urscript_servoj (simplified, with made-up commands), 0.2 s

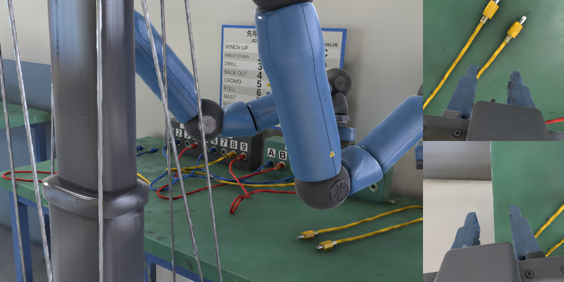R joints 24 12 112 -6 -113 144, 468 -415 140, 12 -16 -98, -14 97 -18, 40. L joints -43 32 80 12 -114 -127, 431 -174 137, -16 -10 -98, -10 99 -9, 40. Torso joints 747. Base. Camera -582 -592 495, 77 59 -25, 61 -79 2
right: servoj([0.4239, 0.2091, 1.9472, -0.1080, -1.9768, 2.5144])
right: rq_move(146)
left: servoj([-0.7590, 0.5588, 1.3923, 0.2028, -1.9863, -2.2122])
left: rq_move(146)
set_torso([0.747])
set_base([0.000, 0.000, 0.0000])

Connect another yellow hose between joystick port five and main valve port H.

right: servoj([0.5049, 0.2054, 1.9504, -0.0832, -1.9789, 2.7121])
left: servoj([-0.8419, 0.6713, 1.1152, 0.1623, -1.9510, -2.4261])
set_base([0.000, 0.000, -0.0002])
